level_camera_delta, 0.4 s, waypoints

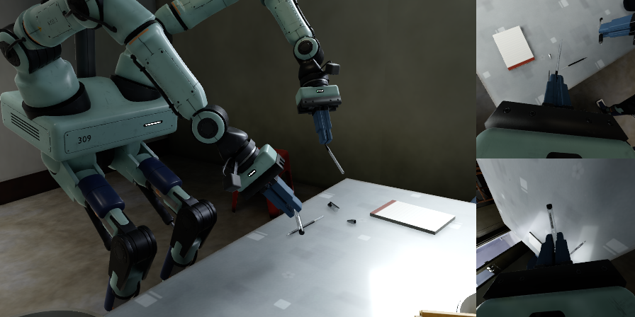R 89 328 778, 66 75 -4, -73 66 17, 8. L 192 246 991, 9 83 -54, -99 0 -16, 1. Camera 419, -1 28 96, 100 5 0

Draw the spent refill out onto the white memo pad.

R490520485481482531492 L590560480481480494499
